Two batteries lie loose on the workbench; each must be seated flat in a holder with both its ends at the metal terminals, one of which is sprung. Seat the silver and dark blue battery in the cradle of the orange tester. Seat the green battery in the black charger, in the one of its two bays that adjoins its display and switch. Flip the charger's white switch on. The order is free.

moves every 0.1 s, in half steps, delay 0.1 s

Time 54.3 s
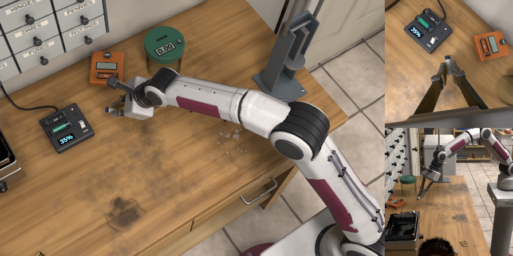C564 R468803416454586524506476597012

R468508618511492496500
R469510610511492498500
R474510599509494498500
R474510587506496499500
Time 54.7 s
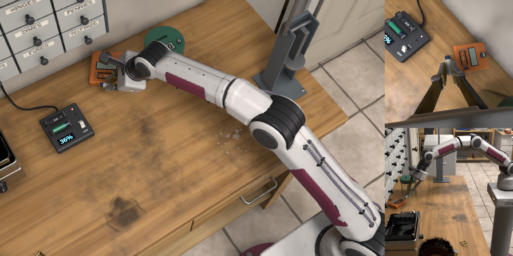C564 R463804437455586526499470596012

R479510571506498499500
R485512556504498501500
R491508535504498501500
R494504517
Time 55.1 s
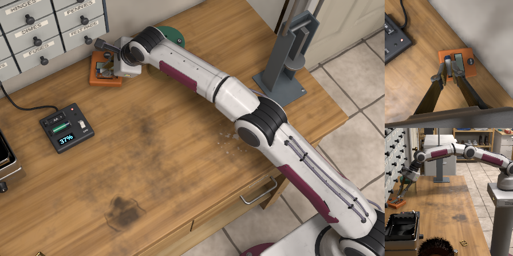C564 R459806449455585528497468595012

hold
hold
hold
R500510500
R502522500
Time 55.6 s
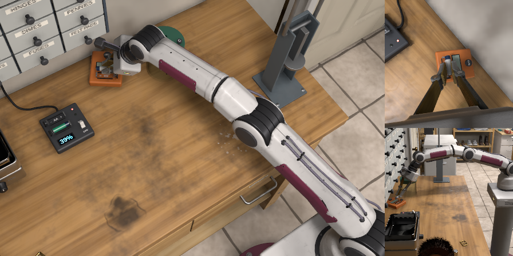C564 R459806450455585528497467594012

R502528500
R502526500
R500522500
R500520500
